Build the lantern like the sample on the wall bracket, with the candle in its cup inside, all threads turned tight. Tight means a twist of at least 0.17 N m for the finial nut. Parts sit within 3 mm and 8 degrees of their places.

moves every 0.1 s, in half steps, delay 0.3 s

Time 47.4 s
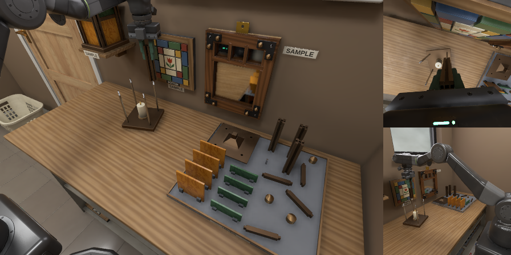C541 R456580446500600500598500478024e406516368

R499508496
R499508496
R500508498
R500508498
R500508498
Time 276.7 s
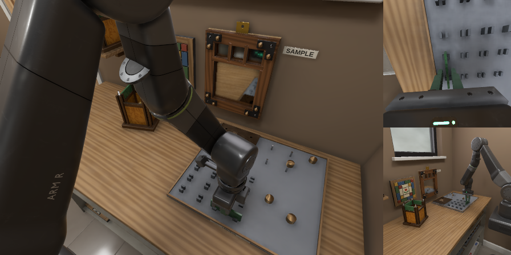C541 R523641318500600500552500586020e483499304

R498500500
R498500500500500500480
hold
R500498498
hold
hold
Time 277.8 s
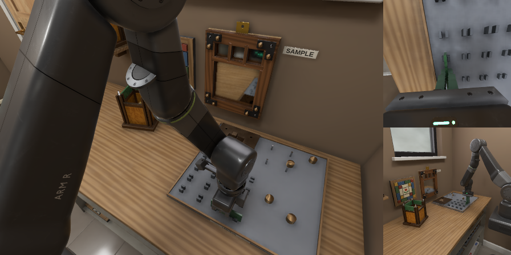C541 R523643318500600500552500586005e485501305

R452420555500494502500
R433436579498492502500
R421450594498492502500
R418456597500492502500
R416460597502490502500
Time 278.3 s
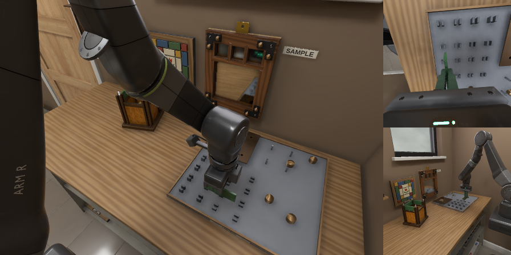C541 R517627325500600501550500587005e473491300

R416462599502490502500
R416462599500490502500
R416460599501490504500
R418460599503490504500
R418462599502488502500
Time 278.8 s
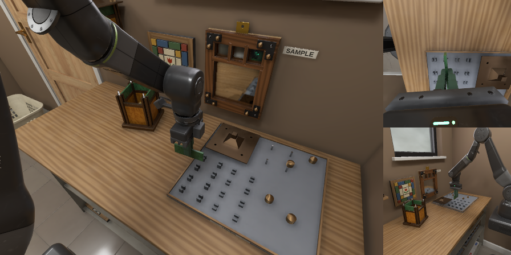C541 R496615351499600500542500591005e456487305

R418462599500488502500
R418462599501490504500
R418460599503490504500
R418460597502490502500
R420460596502492502500
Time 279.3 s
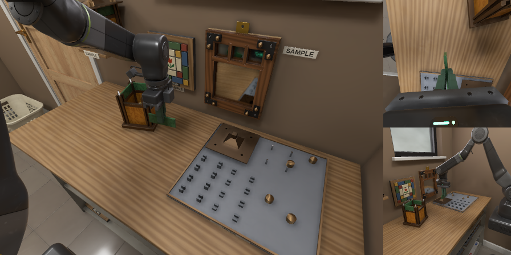C541 R472604380497600500532501595005e444489312

R420462596500492502500
R422466596500492502500
R425474591502494502500
R438494574502496502500
R454516552
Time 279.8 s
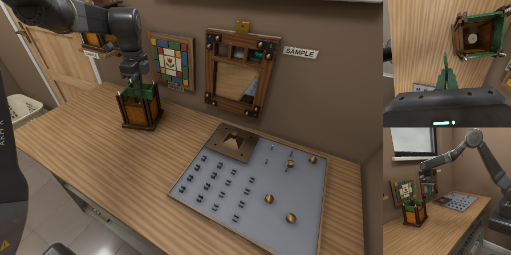C541 R450594407496600500524501597005e434496323

R477528527
R493526507
R502514498
hold
hold
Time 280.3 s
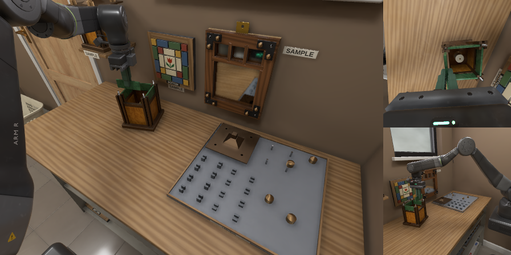C541 R437596422495600500521501598005e427507334

hold
hold
hold
R503496495
hold
R503498495
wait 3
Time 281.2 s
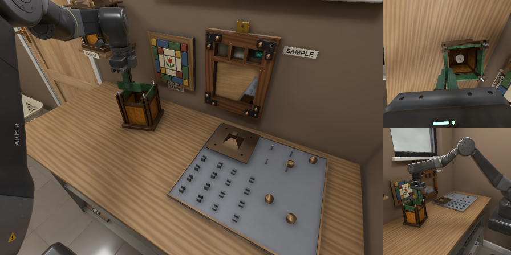C541 R437597422495600501521500598005e428508335

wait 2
R500506498
R498516498
R498522498
R500520498
R502514498
R502510498
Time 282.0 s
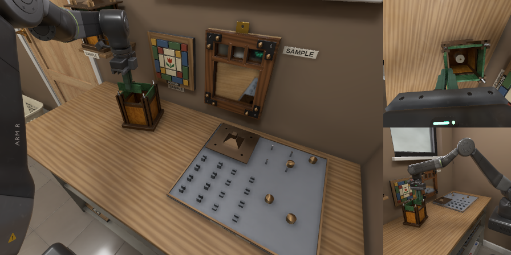C541 R437599422495600501521500598005e427508335

R503506495
R503504495
R504504497
R502506498
R502504498
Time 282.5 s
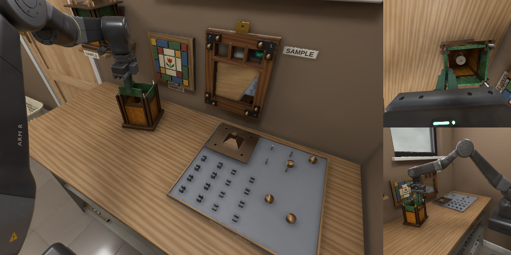C541 R437604422495600501521500598005e427510337

hold
hold
R500510498499498496500
R500522498498498492500
R500530498498500492500
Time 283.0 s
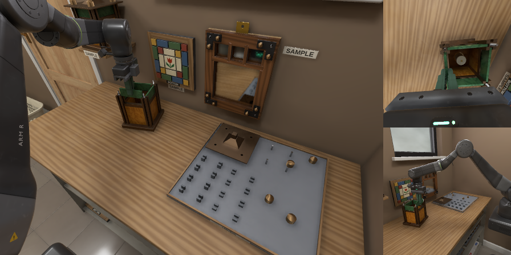C541 R437605422495600501521501598005e428510337

R500528498
R499522496
R499514496
hold
hold
